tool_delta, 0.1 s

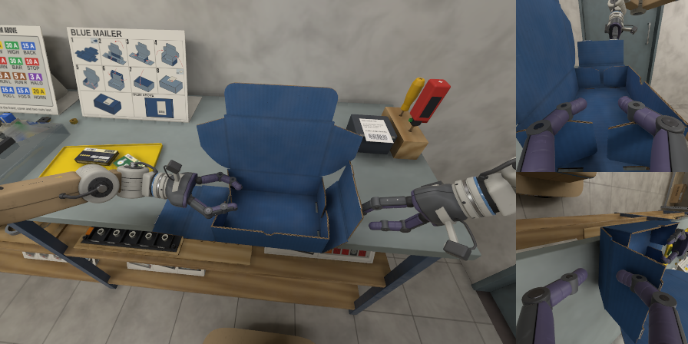R 223 397 237, -62 75 22, -75 -65 8, 36, tips 0 -27 146, 0 26 147. L -57 415 310, 99 9 -11, -11 0 -99, 39, tips 0 29 146, 0 -27 147. Base. Head 6 47. Camera 1343, 0 73 68, 100 0 0

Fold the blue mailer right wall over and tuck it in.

R496516507505500500501t500500500i500501501 L492501495500500499503t500502500i500498500 B500500500 E500500
